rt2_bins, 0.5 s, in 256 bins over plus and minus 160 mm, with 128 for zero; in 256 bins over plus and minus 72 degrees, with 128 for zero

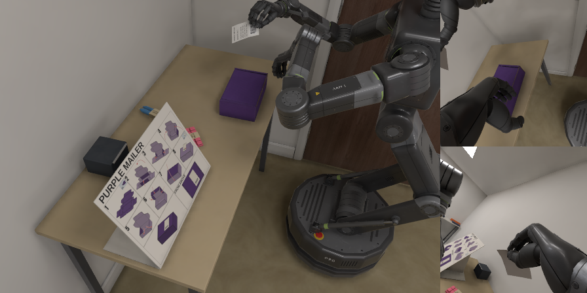R 543 -20 1131, 30 83 -47, 16 44 88, 0, tips 16 42 124, 22 53 125, 4 54 125, -12 53 121, -28 52 109. L 383 24 973, -13 7 -99, -81 57 14, 47, tips 15 -16 124, 21 -78 126, 4 -77 125, -12 -79 122, -27 -80 109. Base. Camera 172 1201 1769, 27 -64 -71, -92 -40 1

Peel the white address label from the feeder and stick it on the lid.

0 128 129 67 140 140 114 255 128 128 128 128 128 128 128 128 128 128 128 128 128 128 128 190 161 113 128 128 116 132 128 128 128 128 128 128 128 128 128 128 128 128 128 128 128 128 128 128
